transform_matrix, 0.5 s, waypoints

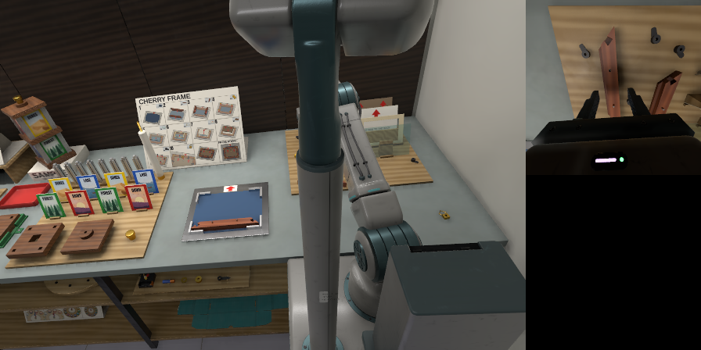R 734 100 63, 0 0 -100, 12 -99 0, 52. Base. Camera -361 178 768, 77 10 -63, 3 -99 -13
matrix: 0.993 0.117 -0.002 0.734 0.117 -0.993 0.000 0.100 -0.002 0.000 -1.000 0.063; gripper: 0.052
base: 0.000 0.000 0.000

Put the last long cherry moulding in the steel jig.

matrix: 0.993 0.117 -0.002 0.733 0.117 -0.993 0.000 0.101 -0.002 -0.001 -1.000 0.033
